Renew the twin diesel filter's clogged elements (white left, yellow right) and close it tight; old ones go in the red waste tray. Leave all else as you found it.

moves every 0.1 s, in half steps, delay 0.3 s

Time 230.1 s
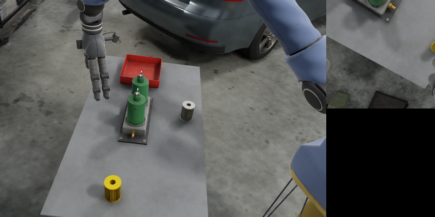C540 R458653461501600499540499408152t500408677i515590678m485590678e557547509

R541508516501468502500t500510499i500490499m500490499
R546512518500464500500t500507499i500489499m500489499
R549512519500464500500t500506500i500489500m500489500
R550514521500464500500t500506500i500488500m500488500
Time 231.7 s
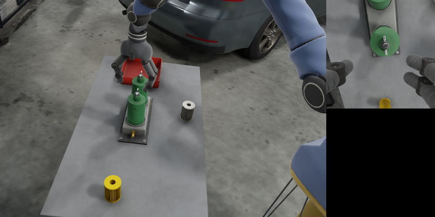C540 R492665478499600500598501479080t500446677i515549678m485549678e581551537

Rt500502500i500501500m500501500
Rt500502500i500501500m500501500
hold
hold
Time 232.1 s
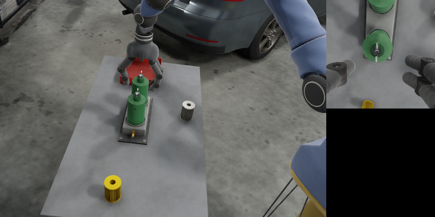C540 R496667480500600499600500496076t500448677i515547678m485547678e585552540

hold
R504494498
R505494497
R505494497
hold
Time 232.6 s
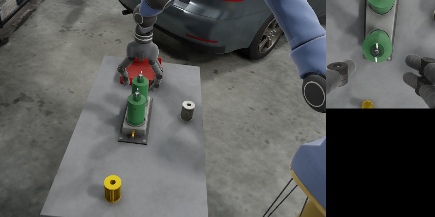C540 R496666480500600499600500496075t500450677i515548678m485548678e584551540

hold
R538510500
R571524500
R587528502e541530545
R578528501e541498521
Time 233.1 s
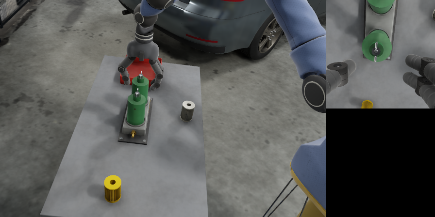C540 R496666480500600499600500496075t500450677i515548678m485548678e585551540

R544534504e520490504
R510536511502498499500e495508503
R484528527e489520510
R472512539e495516509
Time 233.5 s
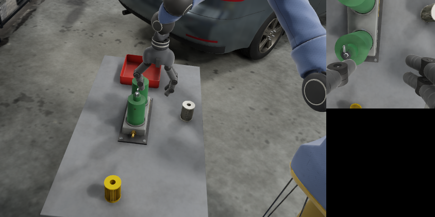C540 R512673481499600499600501496075t500450677i515548678m485548678e594554548

R463500530
R455496508
R458494480
R470496459t500497500
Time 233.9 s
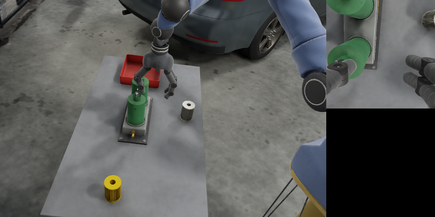C540 R510679486500600500600500497073t500452677i515548678m485548678e593555548

R494496450
R519496451t500497500
R543494469t500499500
R553494491t500501500
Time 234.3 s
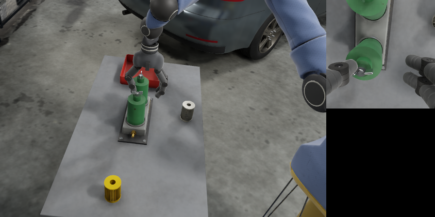C540 R501679484500600500600500496074t500451677i515548678m485548678e586554543

R548496517t500503500
R535498537t500504500
R511498548t500505500
R485498549
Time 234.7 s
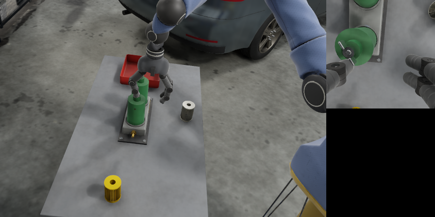C540 R508678477500600501600501497079t500446677i515548678m485548678e587553544

R462498528
R452498507
R456496481t500497500
R470496459t500496500
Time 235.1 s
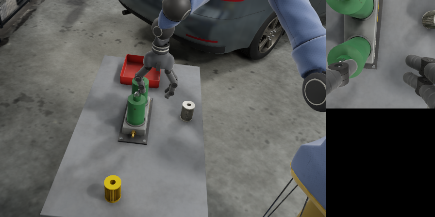C540 R510678486500600500600500497073t500453677i515548678m485548678e593556549

R496496449t500496500
R522494452t500497500
R543494469
R553494491
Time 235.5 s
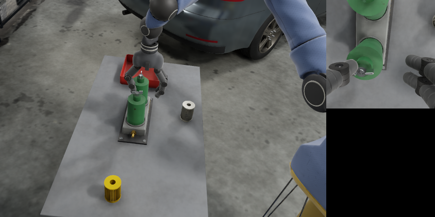C540 R501678484500600500600500497073t500452676i515548678m485548678e586554543

R548496517t500503500
R533498538t500504500
R509498549t500505500
R484498547
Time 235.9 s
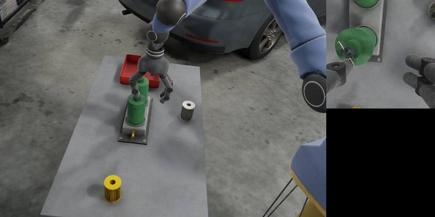C540 R508678477500600501600500497079t500446677i515548678m485548678e587554544

R462498528
R452498507
R458496480t500497500
R472496458t500496500
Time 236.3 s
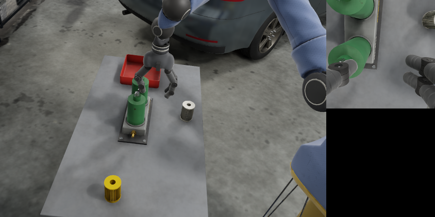C540 R510678486500600499600500497072t500453676i515548678m485548678e593557549

R498494448t500495500
R522494452
R544494471
R551496492
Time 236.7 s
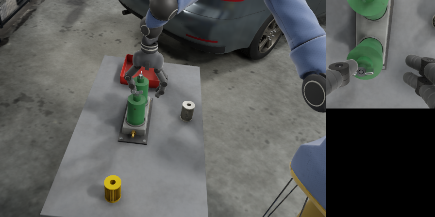C540 R501678484500600500600500497073t500452676i515548678m485548678e586555544

R548496517t500503500
R533496538t500504501
R509498549t500505501
R484498547
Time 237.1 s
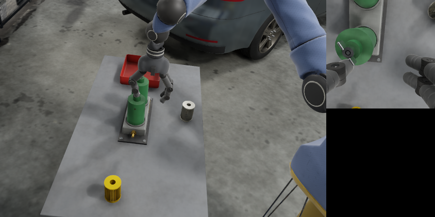C540 R508678478500600501600500497079t500446676i515548678m485548678e587555545

R462498528
R452498507
R457496478t500497499
R472496458t500496499
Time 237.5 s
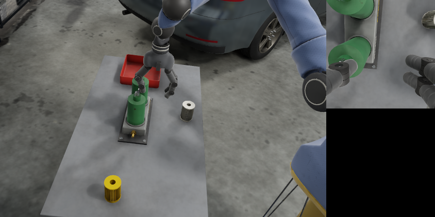C540 R510678486500600499600500497072t500453677i515548678m485548678e593557550

R499496450t500496499
R522494452t500497500
R543494469
R552496493t500501500
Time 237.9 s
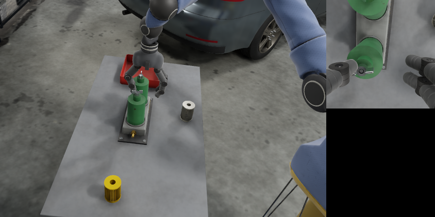C540 R501678484500600500600500496074t500452677i515548678m485548678e586555544

R547496520t500503500
R533496538t500505500
R508498549t500505500
R482500548
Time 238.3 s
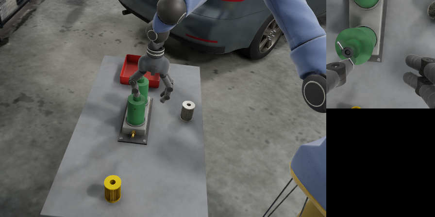C540 R508677478500600501600500497079t500446676i515548678m485548678e587555545

R462498528
R453498504
R459496477t500498500
R474496459
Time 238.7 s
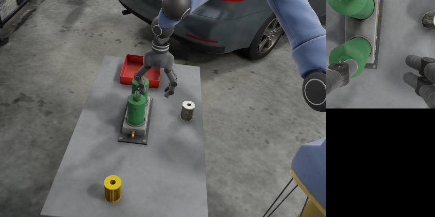C540 R510677487500600499600500497072t500453676i515548678m485548678e593558550

R501494451
R515494456
R492496477
R462498500
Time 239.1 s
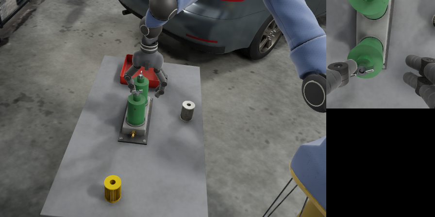C540 R501678483501600500600499497074t500451676i515548678m485548678e585556544

R466498507
hold
hold
R505494497
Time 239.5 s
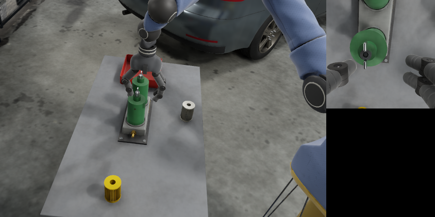C540 R498677478500600500600500497074t500451676i515548678m485548678e581554540

R502498499t500504496i500496496m500496496
R497508508t500509490i500488484m500488484
R494516516500498500500t500512484i500487483m500487483
R491520519500496500500t500512486i500489487m500489487
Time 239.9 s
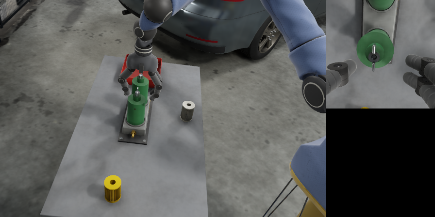C540 R497677479500600500600500497074t500451676i515548678m485548678e581554540

R492518517t500509491i500490495m500490495
R497510508501498502500i500490499m500490499
Rt500503499i500494499m500494499
R504496498t500503501i500495500m500495500
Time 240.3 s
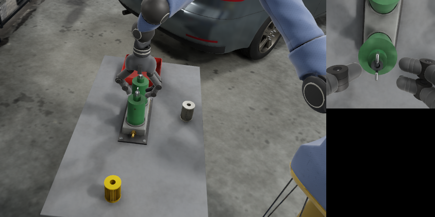C540 R495681482500600500600500498048t500463662i515534661m485534661e580556541

R504496498500500500500t500505501i500496500m500496500
Rt500507500
Rt500505499i500498499m500498499
Rt500502500i500499500m500499500
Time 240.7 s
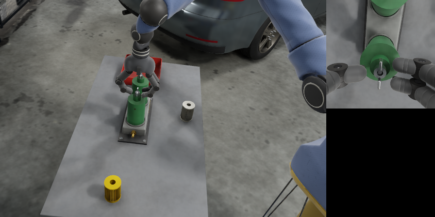C540 R494682483500600500600500499033t500470658i515525660m485525660e580557541

Rt500501499i500497499m500497499
Rt500502500i500497500m500497500
Rt500504500i500495500m500495500
Rt500504501
Rt500504500i500495500m500495500
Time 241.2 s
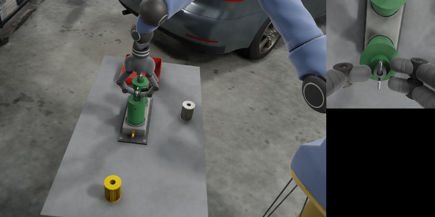C540 R494682483500600500600500499023t500476658i515521660m485521660e579557541

Rt500501500i500495500m500495500
Rt500498500i500495500m500495500
Rt500498500i500495500m500495500
Ri500495500m500495500
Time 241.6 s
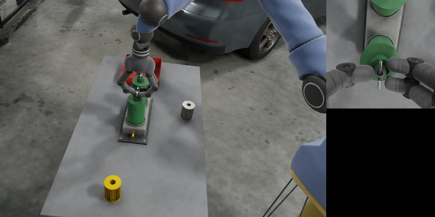C540 R494682483500600500600500499014t500480659i515516660m485516660e579557541

Ri500495500m500495500
Rt500503499i500500499m500500499
Rt500506498i500499499m500499499
Rt500508497i500498498m500498498
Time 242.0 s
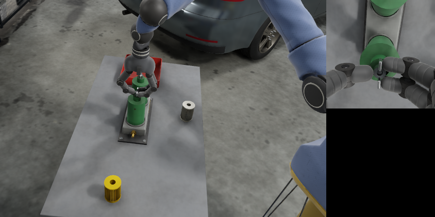C540 R494682483500600500600500499010t500478659i515511660m485511660e579557541

R502496499500498500500i500496498m500496498
R502494499500488500500t500507498i500494498m500495498
R503490501500480500500
R503480501500484500500t500506497i500494497
